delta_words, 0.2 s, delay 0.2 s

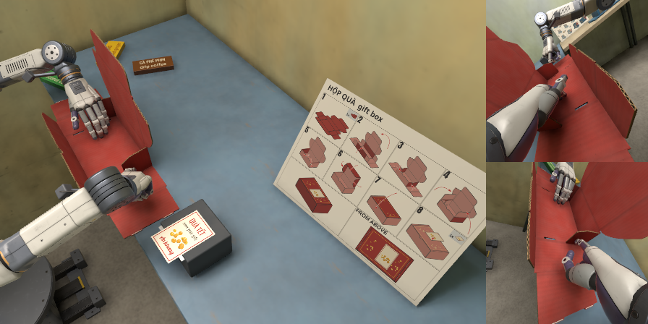R -273 792 541, 1 100 -3, -2 3 100, 0, tips 38 83 86, 27 142 98, 5 40 64, -9 38 59, -21 37 54. L -457 803 827, 12 97 -22, -58 25 77, 0, tips 56 -104 74, 21 -106 124, 4 -107 126, -12 -107 122, -28 -90 109. Camera 1604, 0 76 65, 100 1 0

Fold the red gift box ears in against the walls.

R left 42 up 10 away 40 tipnear 6 cw 15 tipleft 1t500500500i500503497m500500500r500500500l500500500 L down 9 away 1 tipleft 2t499500501i500500501m499505501r500499500l500500500
